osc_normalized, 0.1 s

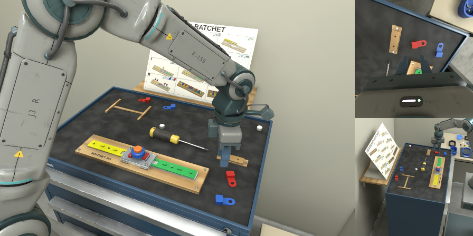R 461 -264 68, 0 0 -100, -91 -42 0, 32. Base. Camera -39 -368 538, 74 35 -57, 43 -90 0

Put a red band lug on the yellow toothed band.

[0.009, -0.034, -0.059, -0.001, -0.005, 0.012, 0.42, 0.000, 0.000, 0.000]
